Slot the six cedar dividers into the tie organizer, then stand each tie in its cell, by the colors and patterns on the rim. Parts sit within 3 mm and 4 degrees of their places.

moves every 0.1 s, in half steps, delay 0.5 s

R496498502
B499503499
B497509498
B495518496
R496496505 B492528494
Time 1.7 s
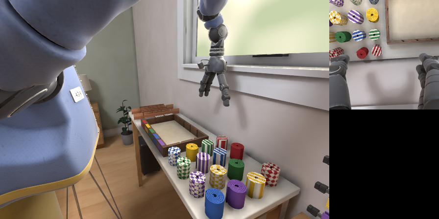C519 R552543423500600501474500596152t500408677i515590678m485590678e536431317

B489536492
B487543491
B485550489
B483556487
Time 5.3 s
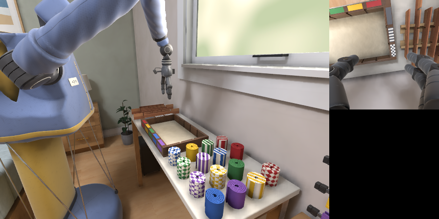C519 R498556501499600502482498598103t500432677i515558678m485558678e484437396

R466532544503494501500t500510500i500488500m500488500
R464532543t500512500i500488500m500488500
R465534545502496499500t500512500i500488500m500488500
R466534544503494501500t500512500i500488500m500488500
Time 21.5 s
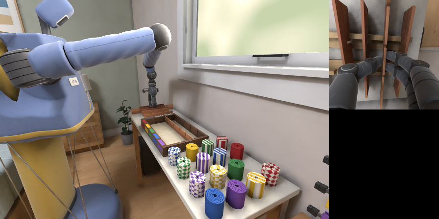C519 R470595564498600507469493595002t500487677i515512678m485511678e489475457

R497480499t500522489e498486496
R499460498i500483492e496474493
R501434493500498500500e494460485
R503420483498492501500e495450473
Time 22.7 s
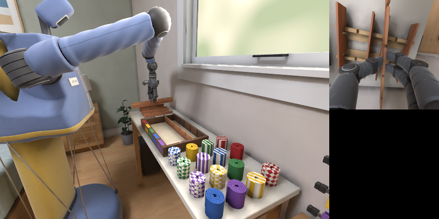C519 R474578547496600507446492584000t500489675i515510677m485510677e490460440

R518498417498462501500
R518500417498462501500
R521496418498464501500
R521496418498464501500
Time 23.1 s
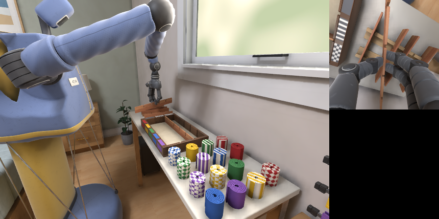C519 R479578528495600505425492565000t500489675i515510677m485510677e492457423

R516498418498462501500e490482437
R518500417498462501500e487480439
R519496418498464501500
R518498417498464501500
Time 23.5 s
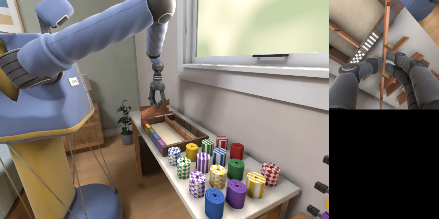C519 R483578511493600503411492544000t500489675i515510677m485510677e492453407

R518498417497462499500
R519498418497462499500e483484441
R519498418498464501500e481484440
R519496418498464501500e480488438
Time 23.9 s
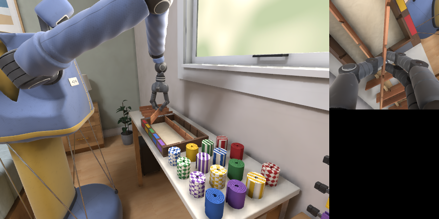C519 R487578492492600501402492517000t500489675i515510677m485510677e489449392

R518498421498464501500e480490443
R515502427498468501500e482492451
R511506447499476498500
R506510468499484498500
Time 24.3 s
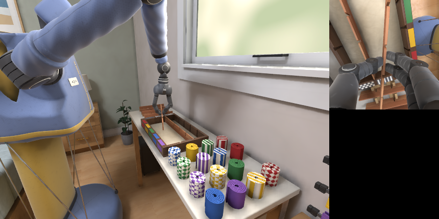C519 R493578471492600498401492485000t500489675i515510677m485510677e485445377

R502508486498492501500
hold
R498496501
R498496501499500498500
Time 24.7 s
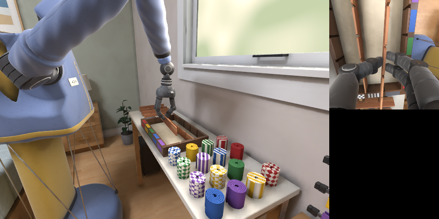C519 R496579458493600496407492465000t500489675i515510677m485510677e481444366

hold
hold
R497502504
R497508504499500498500
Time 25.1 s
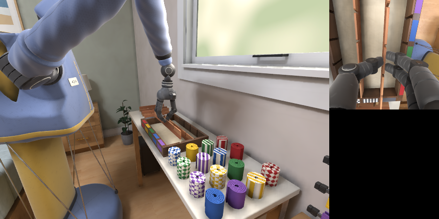C519 R496580455492600495408491462000t500489675i515510677m485510677e481444365

R497512504
R497512504499500498500
R497508504
R497504504
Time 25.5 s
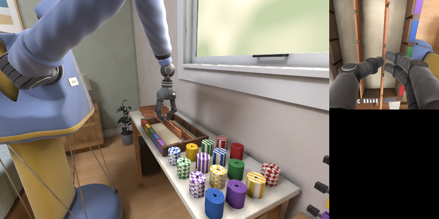C519 R496581455493600495408492462000t500489675i515510677m485510677e481444365

R496506502503500501500
R498510501506500504500
R499512498508500503500
R499514498507500501500
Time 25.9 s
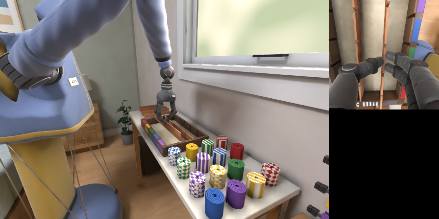C519 R496584456494600495408492462000t500489675i515510677m485510677e482446367

R500516500
R498520501497500499500
R497524504
R497524504497500499500e510512511
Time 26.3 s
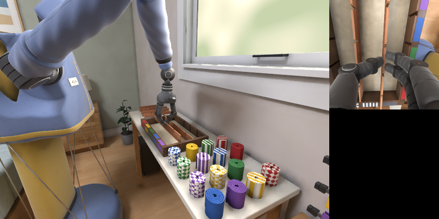C519 R496586456492600498408492461000t500489675i515510677m485510677e483449363

R498516501
R496508502
R496502502
hold
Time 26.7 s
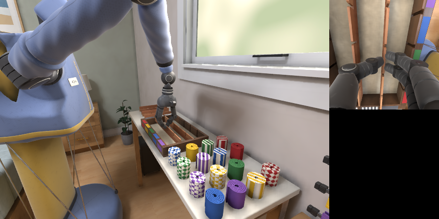C519 R496592455492600498408492462000t500489675i515510677m485510677e484452364

hold
Rt500511495i500491496m500491496
Rt500499500i500499500m500499500
Rt500498500i500501500m500501500
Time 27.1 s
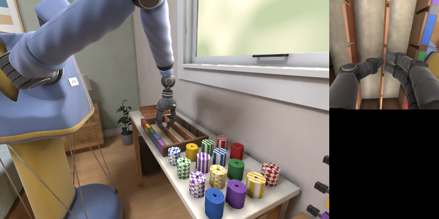C519 R496594456493600498408492461000t500489675i515511677m485511677e485453365

Rt500498500i500503500m500503500
Rt500497500i500504500m500504500
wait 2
Rt500499500i500502500m500502500
R498488501t500498500
R498472501t500498501
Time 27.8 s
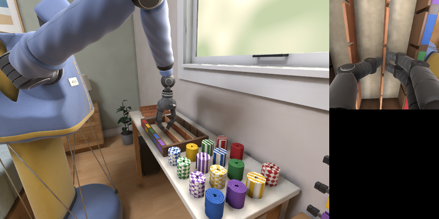C519 R496594456493600498408492461005t500486676i515513678m485513678e485453365

R496456509500504500500m500501500
R493444522499514498500i500501500
R490450534497524499500e496478513
R487468545498530501500e504488525
R485486550500534500500e510504529
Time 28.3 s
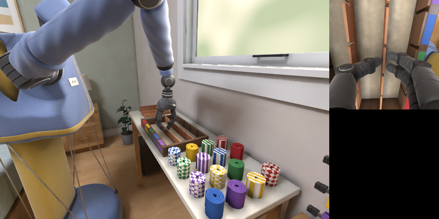C519 R496592455493600498408492461011t500483676i515516678m485516678e484452364

R485494550500536500500e514512527
R485496550500536500500e515514528
R483496551500536500500e515514528
R483498551500536500500e515516528
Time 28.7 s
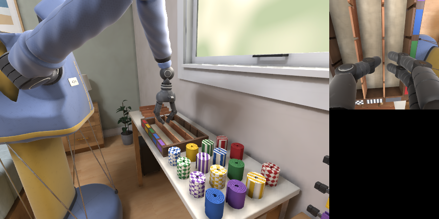C519 R494582462493600499403493477013t500482677i515517678m485517678e483447368

R483498551500536500500e515516528
R483498551500536500500e515516528
R483498551502534499500e513516529
R485498550502534499500
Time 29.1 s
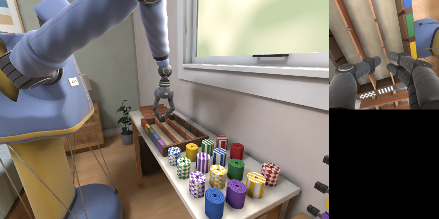C519 R492581473493600500400493505013t500482677i515517678m485517678e486449375

R485498550500536500500
R485498550500536500500
R483498551500536500500
R483498551499536498500
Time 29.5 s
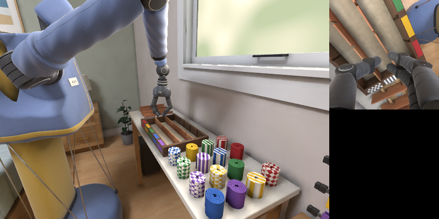C519 R489581483493600502404493529013t500482677i515517678m485517678e489451383

R483498551499536498500e508510538
R483496551502536499500e506510538
R485498550502536499500e507514537
R485498550500536500500e508516541
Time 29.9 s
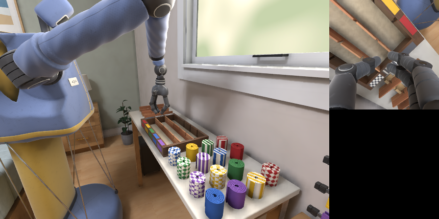C519 R486581494494600504416493554013t500482677i515517678m485517678e492455391

R483498551500534500500e507516544
R483500549500534500500e506516542
R486502548500534500500
R487502540502528499500
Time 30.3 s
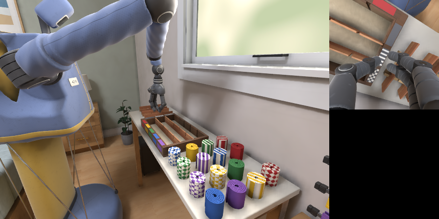C519 R483581505496600506434493575013t500482677i515517678m485517678e493456401

R490504528501518497500
R495504516499510498500
R496502509500504500500
hold
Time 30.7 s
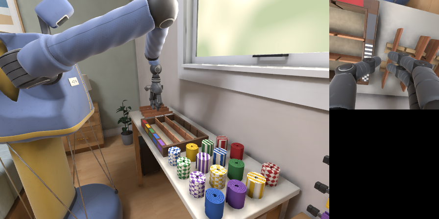C519 R480581516497600506457493590013t500482677i515517678m485517678e494459411

hold
R498498501500500500500
R501502502
R506512504
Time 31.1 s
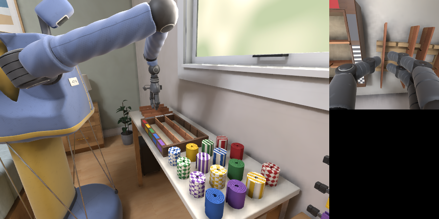C519 R479583521499600506469493595013t500482677i515517678m485517678e495461415

R511524503
R514534506
R517538507e509528504
R515538508e508528507
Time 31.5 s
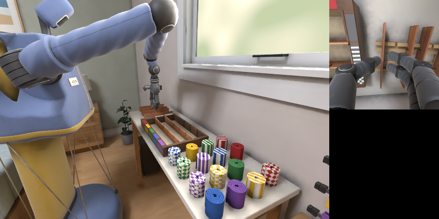C519 R479583521498600507469493595013t500482677i515517678m485517678e495461415

R510530506e506522504
R504520503e504516500
R501510502e504510498
Re503506496
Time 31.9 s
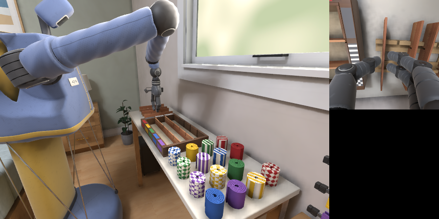C519 R482590522498600507469493595013t500482677i515517678m485517678e496466416

hold
R496498502
hold
hold
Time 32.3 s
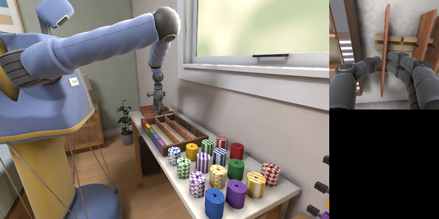C519 R484595523498600507469493595013t500482677i515517678m485517678e497469418

Rt500504500i500497500m500497500
Rt500505500i500496500m500496500
Rt500505500i500496500m500496500
Rt500505500i500496500m500496500
Rt500505500i500496500m500496500
Rt500500499i500495500m500500501
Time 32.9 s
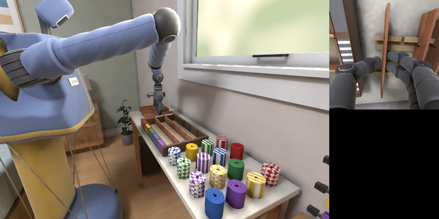C519 R484596523498600507469493595013t500482677i515517678m485517678e497470418

Rt500509496i500494497m500494497
Rt500518491i500488494m500487494
R498496501t500525487i500483491m500481491
R498480501
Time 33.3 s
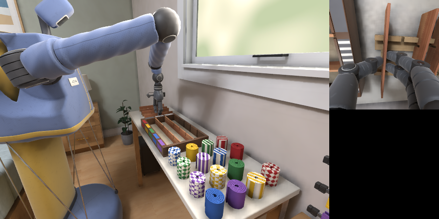C519 R484596523498600507469493595003t500487677i515513678m485513678e497469418

R498458501i500482492
R499432494
R503418480e486450464
R512434449501498502500e489458434
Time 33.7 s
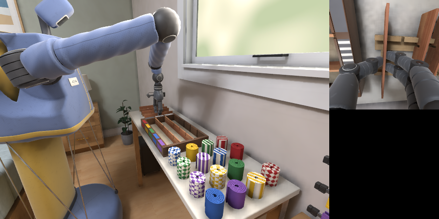C519 R484596523498600507469493595000t500489676i515511677m485511678e497469418

R520462416500496504500e494478404
R526486397500494504500e495496393
R527496394499494503500e491502395
R525500400499494503500e487504401
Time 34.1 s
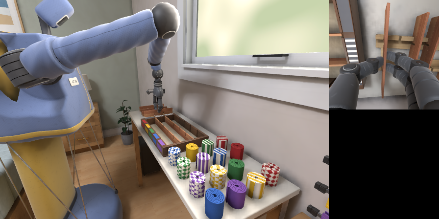C519 R484582521499600507469493595000t500490676i515511677m485511678e495461413

R522502410499494503500e488506410
R514508435499496503500e491510435
R509512461e496512466
R504510482
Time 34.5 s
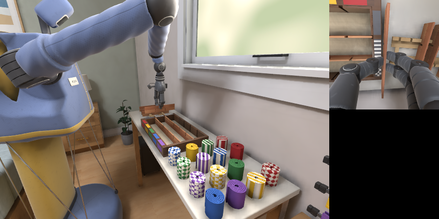C519 R490578499496600508465491593000t500490676i515511677m485511678e493458390

hold
hold
hold
R499508503497500499500
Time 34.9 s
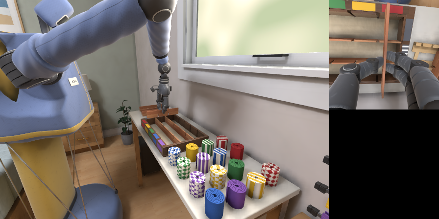C519 R493579485494599508463490592000t500490676i515511677m485511678e491459375

R499518503495500498500
R499518503
R499512503498500501500
R501506502
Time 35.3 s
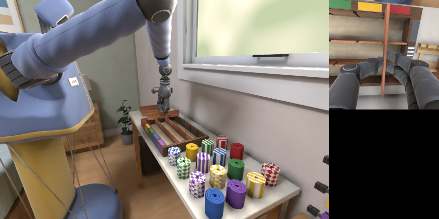C519 R494580483494600508463491592000t500490676i515511677m485511678e490460375

R502502504
R499504503502500495500
R494506501503500492500
R494508501503500492500
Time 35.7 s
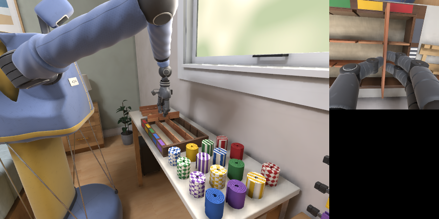C519 R494584483494600505463493593000t500490676i515511677m485511678e492461378

R496512500504500494500
R496516500501500497500
R497520499498500501500
R498526501499500503500e505516506
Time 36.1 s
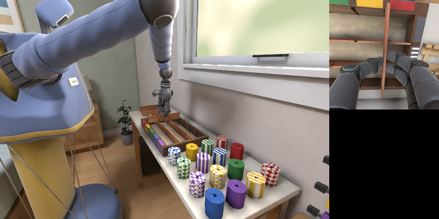C519 R495586484497600506462493592000t500490676i515511677m485511678e492462377

R499528503
R499522503
R498514501
R496506502
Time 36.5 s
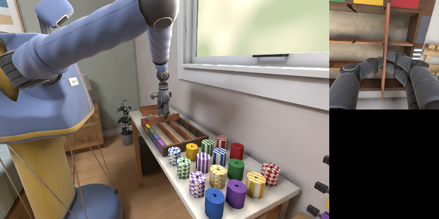C519 R494590483499600507462493592000t500490676i515511677m485511678e493465377

hold
hold
Rt500517492i500487494m500485493
R498498501t500506497i500495498m500495498
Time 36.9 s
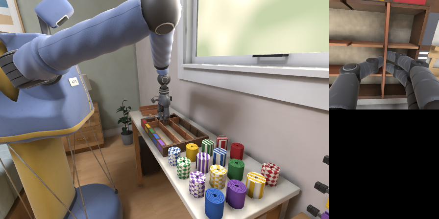C519 R494595483498600507462493592000t500490676i515511677m485511678e494468378

Rt500499500i500501500m500501500
Rt500498500i500502500m500502500
Rt500497500i500503500m500503500
R498500501498500501500t500497500i500504500m500504500
Rt500497500
Rt500497500i500501500m500502500
